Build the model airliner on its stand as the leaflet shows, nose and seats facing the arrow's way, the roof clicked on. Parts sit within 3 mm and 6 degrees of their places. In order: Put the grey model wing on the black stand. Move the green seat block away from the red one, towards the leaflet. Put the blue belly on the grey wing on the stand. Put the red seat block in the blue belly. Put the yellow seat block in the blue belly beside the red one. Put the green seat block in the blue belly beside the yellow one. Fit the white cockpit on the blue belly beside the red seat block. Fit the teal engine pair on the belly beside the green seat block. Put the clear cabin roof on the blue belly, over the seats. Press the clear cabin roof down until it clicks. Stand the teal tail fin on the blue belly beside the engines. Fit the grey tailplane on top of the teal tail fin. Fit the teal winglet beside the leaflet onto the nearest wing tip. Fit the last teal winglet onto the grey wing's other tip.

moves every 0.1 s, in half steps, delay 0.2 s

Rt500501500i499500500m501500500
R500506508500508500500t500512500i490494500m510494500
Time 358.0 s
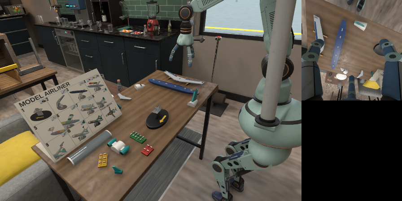C533 R546593501501600500427500432142t500418647i571541647m429541647e619499467

R501514520500518500500
R500528538500536500500t500510499i491495499m509495499
R501542556500554500500t500507499i491495499m509495499
R502554574500570500500t500506500i490495500m510495500
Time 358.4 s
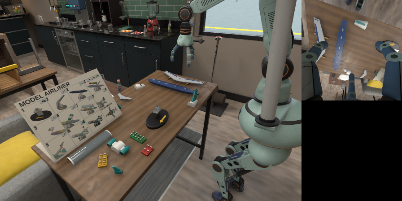C533 R546596505501600500417500444123t500430647i560535647m440535647e617500469

R503564588500584500500t500505500i490494500m510494500
R504568594500590502500t500506500i495497500m505497500
R504570596502592502500t500507500i496498500m504498500
R504570596502592500500t500501500
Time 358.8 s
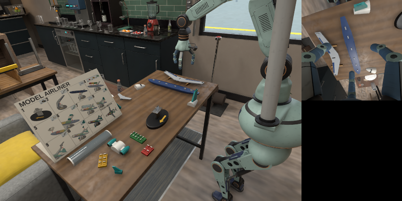C533 R546611526500600499401500510101t500439646i550529647m450529647e608506479

R502572598502594500500t500509501i482489499m518489499
R502572598502594500500t500503500i500499500m500499500
R504570596502592500500t500511499i490494499m510494499
R503566584502580502500t500499499i508505500m492505500
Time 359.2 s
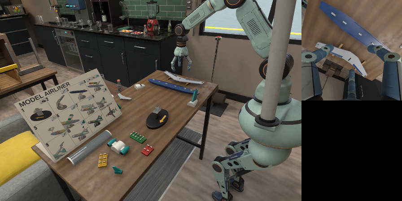C533 R547627548501600499432501573084t500445647i542524647m458524647e600518494

R502564568502566502500t500498500
R501558544502546502500
R499546520502520500500
R498530506502506500500
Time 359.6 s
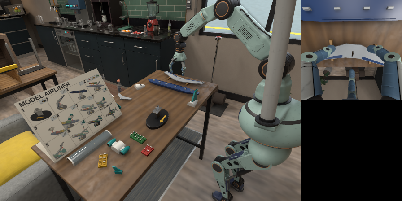C533 R547641561500600499469501595093t500445647i547527647m453527647e595530505

hold
hold
hold
hold
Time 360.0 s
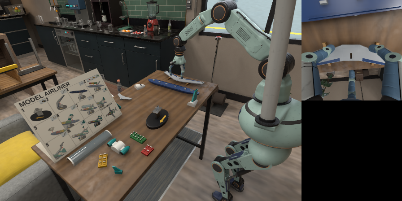C533 R547643561500600500470500596094t500445647i548528647m452528647e594533506

R502512498
R504526496
R502534498
R500534500t500501500i499499500m501499500
R500528500t500505500i494496500m506497500
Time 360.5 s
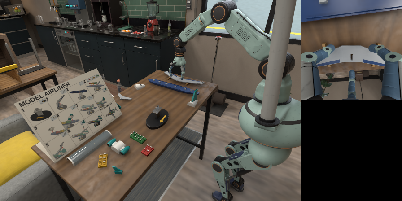C533 R547648560500600500470500595094t500445647i548528647m452528647e593534507

R500520500t500501500i499500500m501500500
R500510500t500505500i494497500m506497500
Rt500499500i501501500m499500500
hold
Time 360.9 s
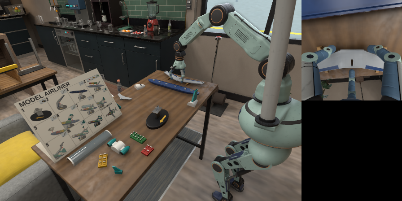C533 R547653560500600500470500595088t500447647i545526647m455526647e592537508

Rt500510500i496497500m504497500
Ri491495500m508496500
Rt500502500i496497500m504498500
Rt500504499i491494499m510494499
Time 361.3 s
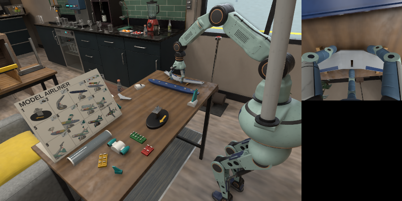C533 R547653560500600500470500595077t500455647i541524647m459524647e592537508

Rt500509498i486492497m515491497
Rt500511498i484492497m516491497
hold
Ri486495497
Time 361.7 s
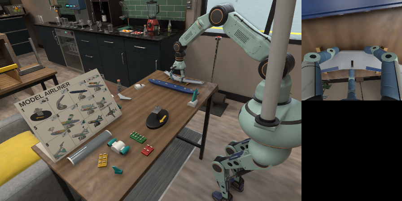C533 R547653560500600500470500595072t500457646i538520646m460522647e592537508

Rm516492496
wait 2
R498480498
R494458492
R478448475500498500500
R457452455500496500500
R434462432500496500500i486496498m516492497
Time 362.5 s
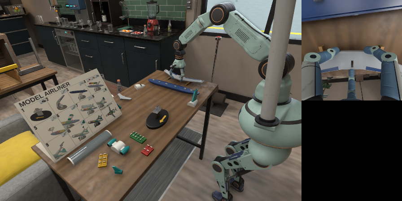C533 R546647559500600500470500595072t500457646i538520646m460522646e593533505

R421476419500494500500
R414482411500494500500
R416484411500494500500
R418482407498494500500i485496497
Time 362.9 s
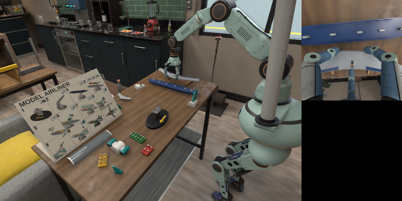C533 R529639541500600501466499594072t500457646i538521647m460522646e587530496

R426482404498494500500
R432482396500494500500
R443482391500494500500
R455482387498494500500
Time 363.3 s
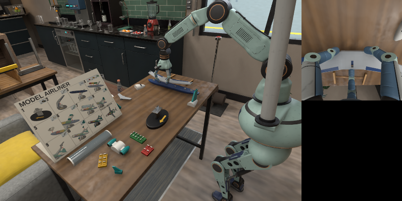C533 R514636522500600500462500592072t500457646i538521646m460522647e580530485

R463480382498494502500
R475480381500494502500
R485482379500494500500
R494482376498494500500
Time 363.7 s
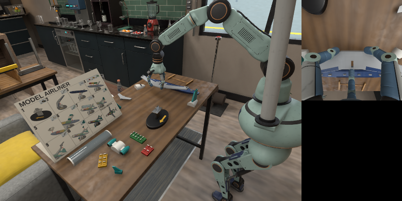C533 R505631493500600501457499590072t500457646i538521646m460522647e578526474

R500482376498494500500
R503482378500494500500
R503484382500494500500
R502490400498494500500
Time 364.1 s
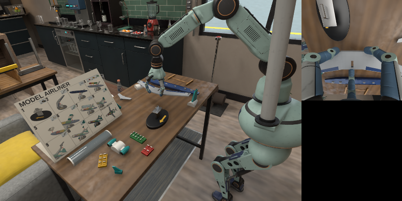C533 R504628469500600501454499589072t500457646i538521646m460522647e580521462

R502502426
R499518458
R499526484
R500518496
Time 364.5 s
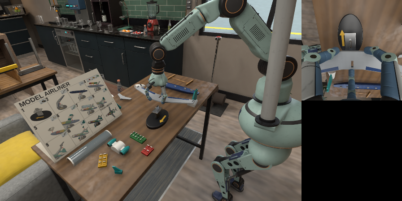C533 R505627449499600501451499587072t500457646i538521646m460522647e579520455

R502506500500498500500
hold
R500500500
Rt500508499i485497497m517493497
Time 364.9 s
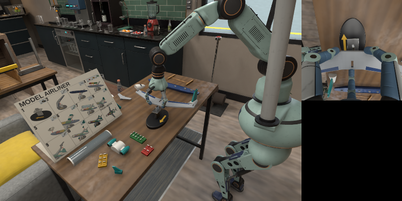C533 R505630448500600501450499587072t500457646i538521646m460522647e578521455

hold
hold
R493502490
R485506481
R483508477500498500500
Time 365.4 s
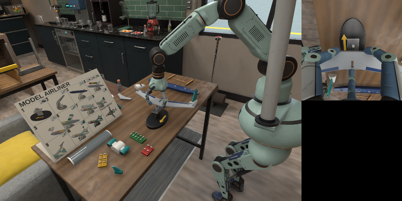C533 R504631447500600500450499587072t500457646i537522646m460523647e578522454

R485508479
R489506483500498500500
R491502489
R494500492
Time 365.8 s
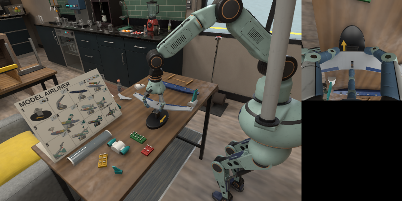C533 R501632443500600501449499586072t500457646i537522646m460523647e575524452

R498502496
R500508498
R500512500
R500510500
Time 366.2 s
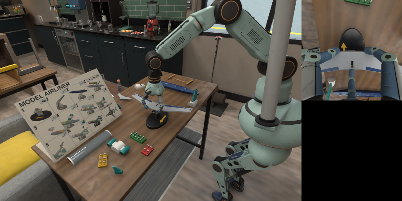C533 R500634442500600500449499586072t500457646i537522646m460523647e574525451

hold
hold
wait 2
R500504500
R500510500
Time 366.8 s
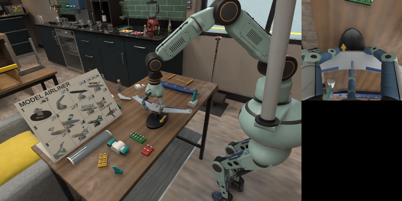C533 R500635442500600500449499586072t500457646i537522646m460523647e574526451

R500514502t499506499m518494496
R500514502
hold
hold
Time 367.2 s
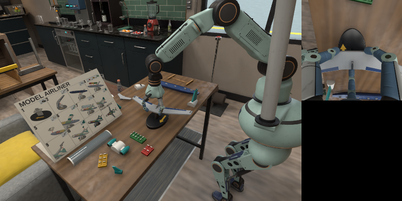C533 R500637442500600500449499586072t500457646i537522646m460523647e573527451

R500502500
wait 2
Rt500503500i493498499m509497499
Rt500499500i499500500m500500501
Rt500498500i502501500m498501500
Rt500496500i503502500m496502500
R500502500500500500500t500491500i508505500m492505500
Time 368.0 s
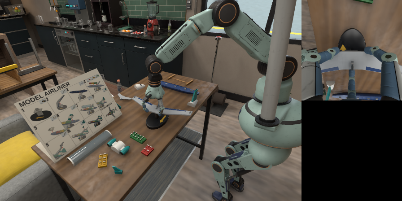C533 R500637442500600501449499586075t500455647i539522647m459523647e573527451

Rt500491500m491505500
Rt500494500i505503500m493505500
Rt500498500m500501500
Rm503499500
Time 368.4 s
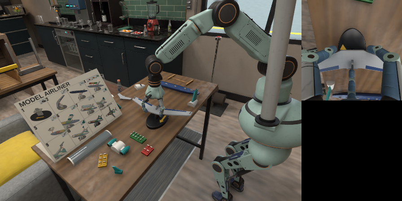C533 R500638442500600501449499586093t500447647i546526647m451528647e572527451

Rm503498500
hold
hold
R500484500
R500466500
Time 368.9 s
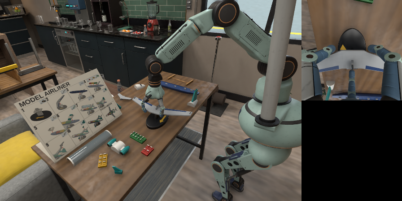C533 R500638442500600501449499586091t500446647i546526647m453527647e572527451

R502450500
R502438500
R500448500
R498466500
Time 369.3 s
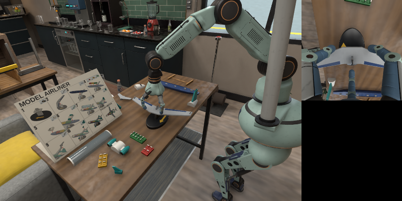C533 R500627442500600501449499586091t500446647i546526647m454527647e576523451

R498484500
hold
hold
hold
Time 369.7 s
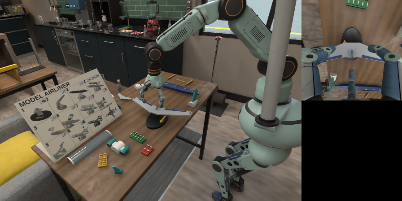C533 R500623442500600501449499586091t500446647i546526647m454527647e578521451

B501503501
B503508504
B506513507
B508518510
B509523512
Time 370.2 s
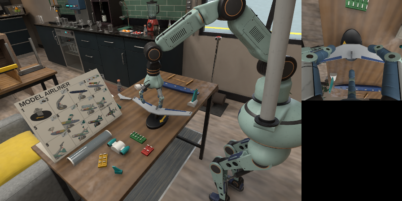C533 R498623439500600501448499585091t500446647i546526647m454527647e575521450

B511527514
R500500498 B513530516
B514533518
B514535519
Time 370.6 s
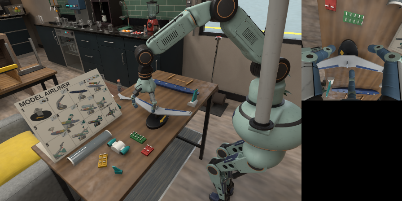C533 R487623429500600501444499583091t500446647i546526647m454527647e563521443

B514536519
B514536519
B514535519
B514533518
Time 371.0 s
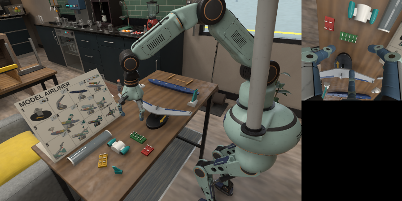C533 R473623413500600501440499580091t500446647i546526647m454527647e548521432

B513531516
B512529515
B510525513
B509521511
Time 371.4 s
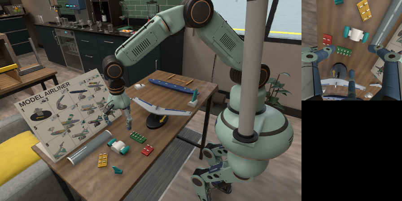C533 R459623398500600501435499576091t500446647i546526647m454527647e535521422

B507516509
B505511507
B502506503
hold
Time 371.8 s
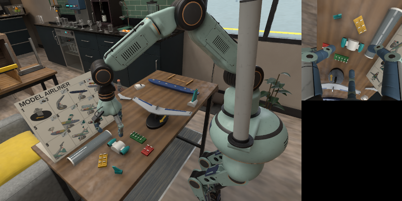C533 R454623391500600501433499575091t500446647i546526647m454527647e529521416

hold
hold
hold
hold
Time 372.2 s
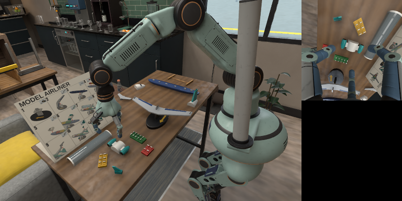C533 R454623391500600501433499575091t500446647i546526647m454527647e528521416

hold
hold
R509508509500510500500t500511500i490494500m510494500
R519516521500524500500
R532526534500542500500t500512500i490494500m510494500
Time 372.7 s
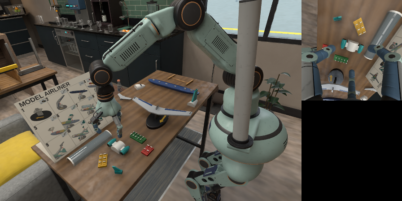C533 R455623391500600501434499575091t500447647i546526647m454527647e529521416

R545538547498556500500t500512500i489494500m510494500
R558546561498570500500t500503499i495498499m504498499
R564552568498578498500t500504500i496498500m503498500
R556554559500568500500t500503499i497498499m503498499
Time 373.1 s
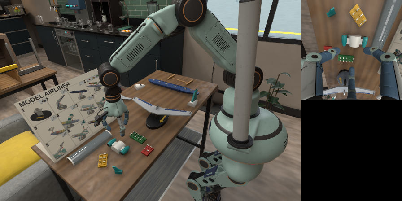C533 R463630400500600500465500594060t500463647i533519647m466519647e532517421

R543554543500554500500t500508499i492495498m508495498
R526548524500532500500t500501500i498499500m502499500
R509538511500512500500t500504499i494497499m506497499
R502522502t500498501i502502501m498501501
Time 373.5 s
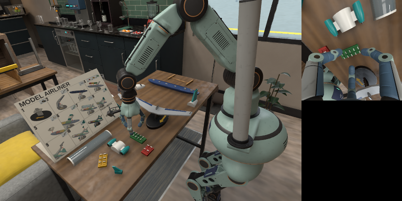C533 R474642412500600500511500599048t500468646i527516645m472516645e532517426

hold
Rt500498501
hold
hold
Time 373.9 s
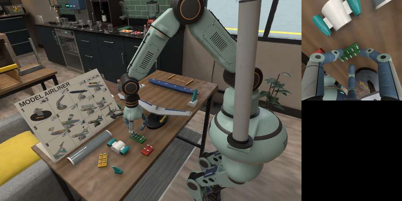C533 R474646412500600500514500599051t500466647i528517646m471517646e531518426

R498512502
R500526504
R500534504
R500536504
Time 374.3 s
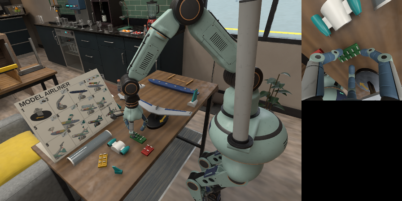C533 R474649413500600500514500599051t500466647i529517646m471517646e529520426

R500530502t500504499i496497499m504498499
R500522500t500502500i499499500m502499500
R500510500t500503499i497498499m503498499
Rt500499501i501500501m499501501
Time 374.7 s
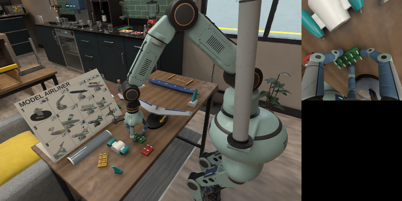C533 R474655413500600500513500599047t500468646i527516646m473516646e526523425

Rt500503500i497498500m503498500
Rt500506498i493496498m507496498
Rt500509497i489494496m511494497
Rt500508498i490494497
hold
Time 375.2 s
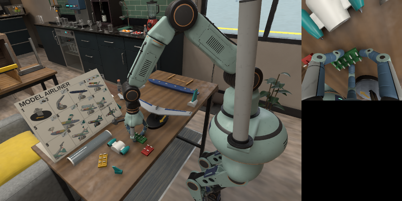C533 R474655413500600500514500599040t500472646i524514645m475514645e526523425

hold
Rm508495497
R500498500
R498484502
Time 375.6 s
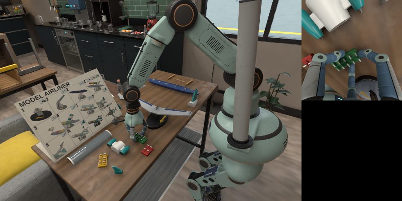C533 R474655413500600500514500599038t500472646i523513646m476514645e526523425

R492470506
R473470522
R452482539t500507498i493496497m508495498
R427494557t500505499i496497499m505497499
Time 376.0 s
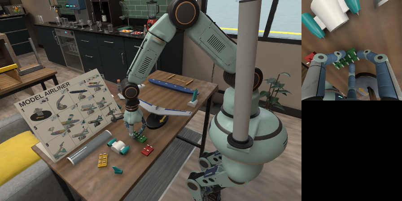C533 R472650415499600500514500599025t500478644i517510643m482510643e527522427

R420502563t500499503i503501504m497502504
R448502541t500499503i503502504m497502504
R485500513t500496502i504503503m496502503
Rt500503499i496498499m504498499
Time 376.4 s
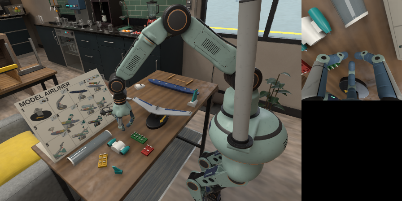C533 R457650427500600499514501599025t500479646i517510646m482510646e522528431

R502500500500500500500t500501500i501500500m499500500
R509494491t500499500i502501500m498502500
R525486478t500492501i508505501m492505501
R548472461t500488501i511507501m489506501
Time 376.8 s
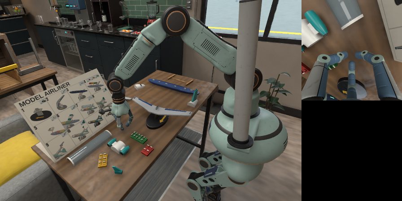C533 R459649425500600499514501599026t500479646i518510646m482511646e522528431

R567462446502498500500t500489500i510506500m490505500
R567466446i507504500
R555482455500498498500m497502500
R534504472
